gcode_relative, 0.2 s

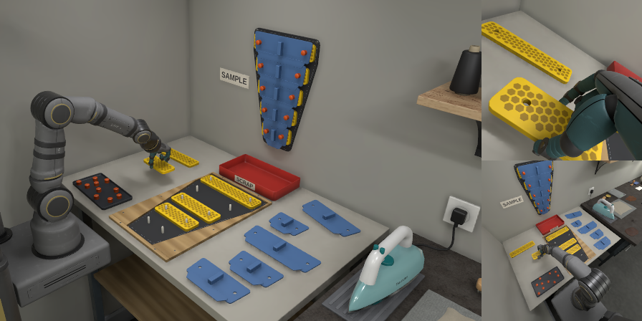R 497 71 66, 4 27 -96, 100 -7 2, 35, tips 13 5 105, 13 69 105, 5 37 57. Base. Camera -373 -1127 809, 66 60 -44, 69 -72 4

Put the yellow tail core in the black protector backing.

G91 G1 X-35.6 Y-43.0 Z0.4 A0.1 B-0.2 C0.5 S19.8
M100 (middle) 0.0 0.0 -1.7
